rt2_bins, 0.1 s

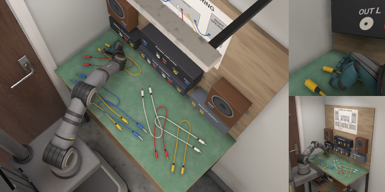R 605 341 -1, -16 66 -73, 97 23 0, 9, tips 15 24 90, 15 55 91, 5 37 62. Base. Camera 93 -473 1593, 26 28 -92, 73 -68 0

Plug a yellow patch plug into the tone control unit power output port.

0 128 128 128 128 128 128 228 128 129 128 128 127 128 128 128 128 128 128 128
